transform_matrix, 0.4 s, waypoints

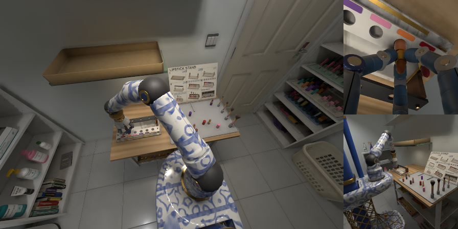R 443 361 78, 3 2 -100, 0 100 2, 10, tips 0 -14 146, 12 7 146, -11 5 147. Base. Head -11 54. Camera 12 136 771, 58 -12 -80, -20 -98 0
matrix: -1.000 0.001 0.029 0.443 0.002 1.000 0.023 0.361 -0.029 0.023 -0.999 0.078; gripper: 0.010; thumb: 0.000 -0.014 0.146; index: 0.012 0.007 0.146; middle: -0.011 0.005 0.147
base: 0.000 0.000 0.000
head: -0.199 0.934

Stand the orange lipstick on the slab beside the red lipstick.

matrix: -1.000 0.001 0.029 0.444 0.002 1.000 0.023 0.361 -0.029 0.023 -0.999 0.069; gripper: 0.000; thumb: 0.000 -0.004 0.141; index: 0.000 0.000 0.139; middle: 0.000 -0.003 0.140
head: -0.197 0.934
